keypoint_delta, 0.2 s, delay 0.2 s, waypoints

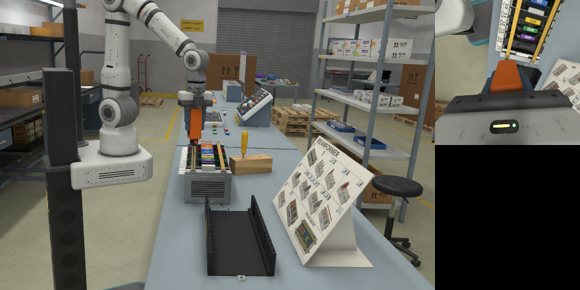R -67 263 1230, 0 100 0, 94 0 35, 42. Base. Camera 549, 1 26 97, 100 -5 0

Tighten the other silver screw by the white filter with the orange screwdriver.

R500480520509500505491500495 B501500500
